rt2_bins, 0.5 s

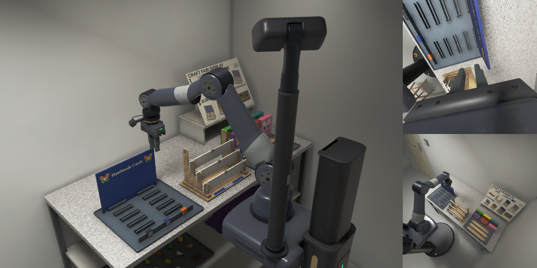R 599 114 1037, -1 0 -100, 100 -1 -1, 24. Base. Camera -537 931 1821, 64 -62 -46, -70 -71 -2

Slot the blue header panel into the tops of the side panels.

0 157 201 128 128 128 128 199 128 128 128
